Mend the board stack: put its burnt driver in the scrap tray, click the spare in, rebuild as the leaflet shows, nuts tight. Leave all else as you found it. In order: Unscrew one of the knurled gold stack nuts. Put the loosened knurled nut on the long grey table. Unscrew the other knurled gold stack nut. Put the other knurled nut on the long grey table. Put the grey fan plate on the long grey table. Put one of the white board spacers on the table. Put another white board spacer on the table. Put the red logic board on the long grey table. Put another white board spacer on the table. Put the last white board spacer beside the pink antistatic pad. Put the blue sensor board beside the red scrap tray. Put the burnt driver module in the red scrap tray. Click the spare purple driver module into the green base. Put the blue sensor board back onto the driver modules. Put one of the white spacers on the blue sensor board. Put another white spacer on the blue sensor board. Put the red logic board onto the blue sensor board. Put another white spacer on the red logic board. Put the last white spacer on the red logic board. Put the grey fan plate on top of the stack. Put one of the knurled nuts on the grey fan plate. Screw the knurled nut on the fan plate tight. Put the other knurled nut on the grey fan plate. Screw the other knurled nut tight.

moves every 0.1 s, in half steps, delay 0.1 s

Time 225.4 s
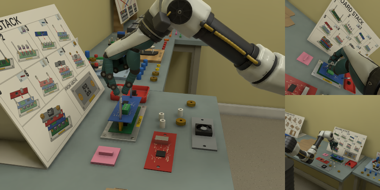C523 R492562404497600501401497516004t515538624i524554626m506558625r490542556l478542551e588549387

hold
R504498497500500502500
R504498497501500504500
R505500497499500506500
R504502497
R504506499
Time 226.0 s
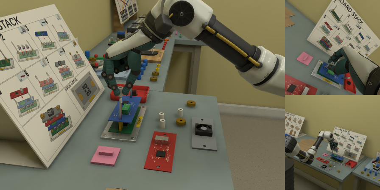C523 R492562404494600500401494516004t515538624i524554626m506558625r490542556l478542551e589551387

R502508500
R502510498
R502510498
R502508498500500502500
R502508498
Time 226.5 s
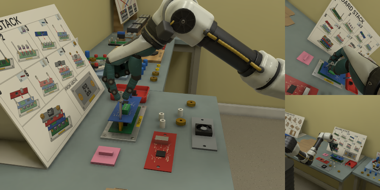C523 R493566404494600500401494516004t515538624i524554626m506558625r490542556l478542551e590552387

R504508499
R504506497
hold
R502500498
hold
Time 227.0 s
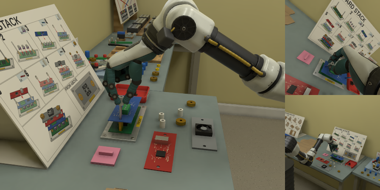C523 R493568404493600500402493516004t515538624i524554626m506558625r490542556l478542551e591553387

hold
R502504500
R502516500
R502530498
R502534498
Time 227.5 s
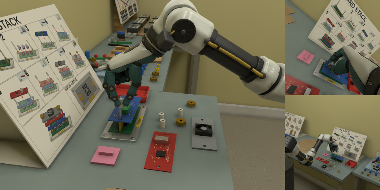C523 R493570404493600500402493516004t515538624i524554626m506558625r490542556l478542551e592554387

R502530498
R502520500t500511496m500493497r500501499
R502508500
R502504498
hold
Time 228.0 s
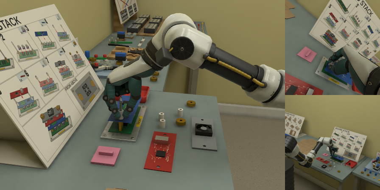C523 R493577404493600500402493516004t515537624i524554626m506558625r490543556l478542551e594556387

hold
hold
R502498498t501506499i499497499m500497499
Rt500501500i500499500m500499500
Rt500498500i500502500m500502500
R502494500t500496500i500504500m500504500
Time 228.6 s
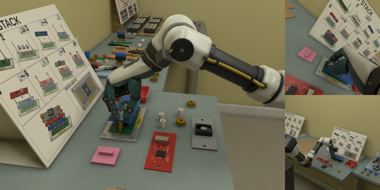C523 R492577404493600500402493516006t515536625i524554626m506558625r490543556l478542551e594556387

R502486500t500490500i501514500m500511500r500499502l500499501
R502476500t500490500i501515499m500512500r500498506l501497503
R502462498t500494500i499509500m500505500r500499504l500499504
R502448498r500498504l500499503
R502432498i499499500r500499505l500501504
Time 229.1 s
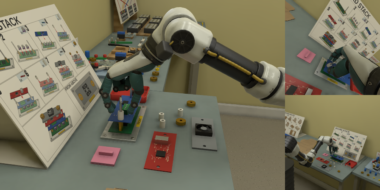C523 R493573404493600500402493516028t514526625i524569625m506569625r490541560l478540554e593555387

R506424501l501499504
R523438514500500498500i500499500r500500504l501499504
R543464532501500496500
R565484548
R577494556499500496500
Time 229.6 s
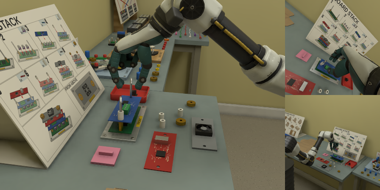C523 R498559409494600501401494516026t514526625i524567626m506568625r490540566l479539559e591553390

R579508557499500496500
R577524556499500496500
R557552541499500496500
R541576528499500494500
R521584514501500494500
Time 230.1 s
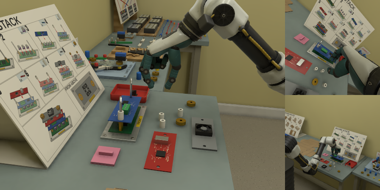C523 R516567422497600500401497516026t514526625i524567626m506567625r490540566l479539559e605562406

R509572504
R502542500
R502514498500500500500
R502498498
hold
R502498498
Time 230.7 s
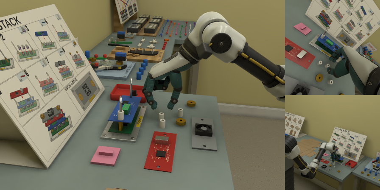C523 R518580424500600500401500516026t514526625i524567626m506567625r490540566l479539559e613565408

R502510500
R502522500
R502530500
R502526498
R502520498
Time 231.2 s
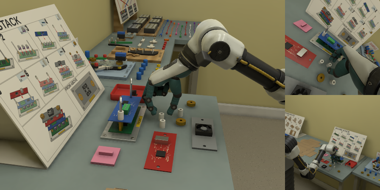C523 R518585424500600500401500516026t514526625i524567626m506567625r490540566l479539559e614566407

R502510498
hold
R502498498
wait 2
Rt501506500i500494500m500495500
hold
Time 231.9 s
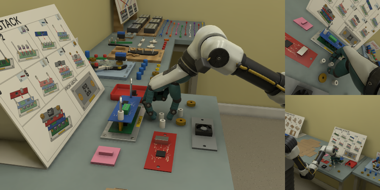C523 R518588424500600500401500516026t514526625i524567626m506567625r490540566l479539559e615567407

Ri500494500m500495500
Rt500505500i500494500m500495500
Rt500505500i500494500m500495500
Rt500505500i500493500m500495500
Rt500505500i500493500m500495500
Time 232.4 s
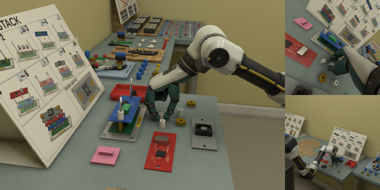C523 R518588424500600500401500516009t515535625i524557626m506559626r490540566l479539559e615567407

Rt500503499i500498499m500499499
Rt500508497i499497498m500497498r500500499l500500499
Rt501513495i499496497m500495497r500500497l500500497
Rt501514495m500493497l501500497
R502494500i499495498m500492497r500500497
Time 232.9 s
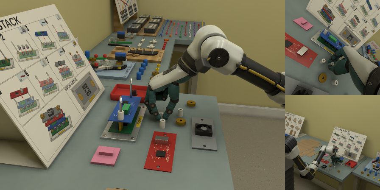C523 R518588424500600500401500516004t516537624i524554625m506559625r490540564l479539557e615567407

R502490500r500500497l501501498
R502486498t500511496m499491496l500500498
R502482498r500500497l500500498
R502474498r500500497l500500498
R502466498
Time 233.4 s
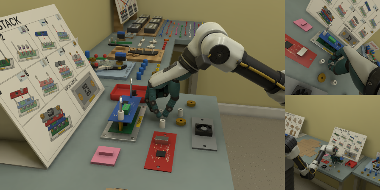C523 R518585424500600500401500516003t516538624i524553625m506559626r491540560l479539554e615567407

R502450498
R502434500r499501498l500501498
R498418500500500502500
R491408504
R474412513500500502500
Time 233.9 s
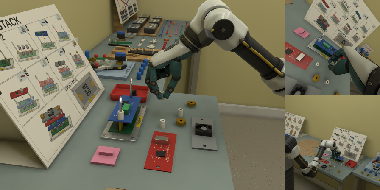C523 R517570424499600500401499516003t516538624i524553625m506559625r490541557l479540552e610564409

R456430525500500502500r500502499l500501499
R438456537
R429480543500500502500
R433500540
R443512532501500504500
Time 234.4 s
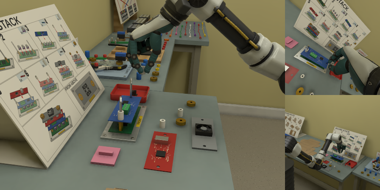C523 R503558433498600500401498516003t516538624i524553625m506559625r490543556l478541551e596552413

R469514519
R491512506
hold
hold
hold
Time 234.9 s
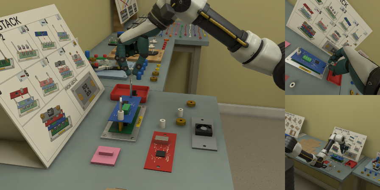C523 R497562436497600500401497516003t516538624i524553625m506559625r490543556l478541551e592549413

hold
R501498496504500501500
R504500491509500502500
R506502491511500502500
R505506493
R502508498t499510497i499497499m500490495
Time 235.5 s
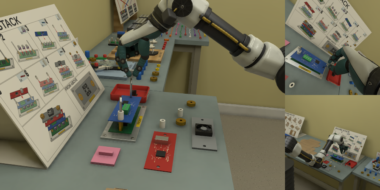C523 R498563435495600506401494516003t516538624i524553625m506559625r490543556l478541551e593550411

R502510500
R502510500
R502510498
R502508498
R504508497
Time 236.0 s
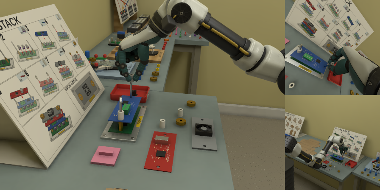C523 R498566436496600506401495516003t515537624i524553625m506558625r490543556l478541551e594551411

R504508497
hold
hold
hold
R502506498
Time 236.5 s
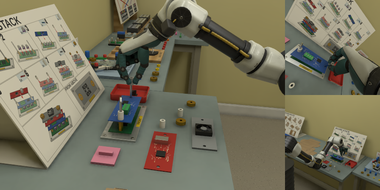C523 R498568436495600506401495516003t515537624i524553625m506558625r490543556l478541551e594552410

R502518498t499511496m500491496
R504530497
R504534497
R502530498
R502520498
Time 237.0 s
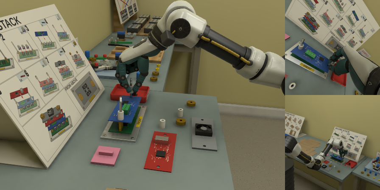C523 R498575436496600506401495516003t515538624i524553625m506559625r490543556l478541551e596554410

R502510498
R502504498
R502500498
hold
hold
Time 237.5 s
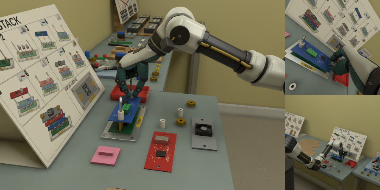C523 R498578436496600506401495516003t515538624i524553625m506559625r490543556l478541551e597555410

hold
Rt500506499i500499500m500495498
R502498498t501500500i500500501m500499500
R502496498t500498500i500502500m500502500
R502492498t500496500i500504500m500504500
R502486498t500490500i501514500m500510500r500499502l500499501
R502476498t500483500i500523499m500519499r500497503l500499503
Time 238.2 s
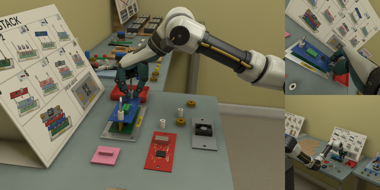C523 R498577435496600506401495516008t515535624i524554625m506561626r490543556l478541551e597554410

R504462499i500518500m500513500r500498506l501498506
R504448499i499510500m500506500r500499504l500500504
R502432498r500500503l500499503
R503426493r500500502l500500502
R513440475r500500502
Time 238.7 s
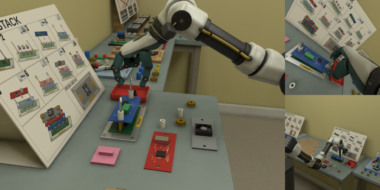C523 R498568435495600506401494516042t515519624i524576625m506576626r490540562l478540556e594552410

R525464452498500498500r500500502l501500502
R536484427r500500502
R542492414497502496500r500500502l500500502
R544502407497502496500r500500502
R542510408l500500501
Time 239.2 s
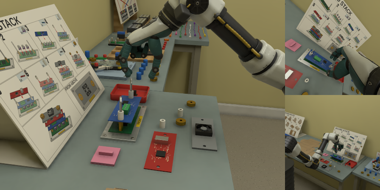C523 R504559422496600504401496517042t515518624i524576625m506575626r490540565l479539558e595555402

R543526412497500496500
R540538418497500496500
R533558432497502496500
R526574448497502496500
R516580468
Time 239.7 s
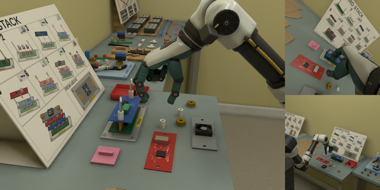C523 R514568401498600502402498518042t515518624i524576625m506575626r490540566l478539559e603562381

R509570484498500498500
R505542493
R502514498
R502498498
hold
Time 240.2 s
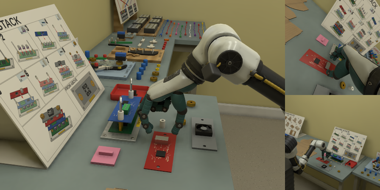C523 R516582396500600500402500518042t515518624i524575625m506575626r490540566l478539559e611566378

hold
hold
R502508498
R500518498
R502522500
R502516500
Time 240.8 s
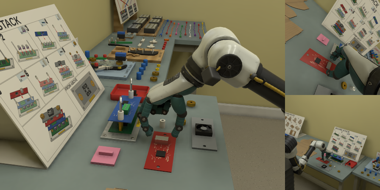C523 R516585396500600500402500518042t515518624i524575625m506575626r490540566l478539559e611567378

R502514498
R502510498
hold
hold
hold
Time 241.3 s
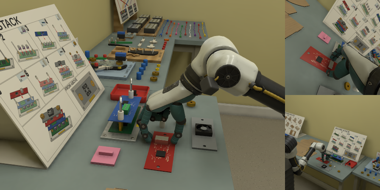C523 R516588396500600500402500518042t515518624i524575625m506575626r490540566l478539559e613567378

Rt500505500i500495500m500494500
hold
Ri500495500m500494500
Rt500504500i500495500m500494500
Rt500504500i500495500m500494500
Ri500495500m500494500
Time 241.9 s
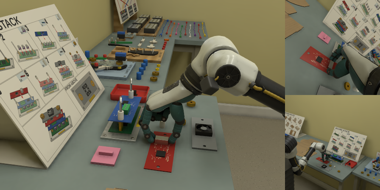C523 R516588396500600500402500518030t515523624i524569625m506567626r490540566l478539559e613567378

Rt500499500i500495500m500499499
Ri500497500m500500499
Rt500506499m500497499
Rt501512498i500498499m500494499r500500497l501500498
Rt501515497i499496498m500493498
Rr500500497l501500497
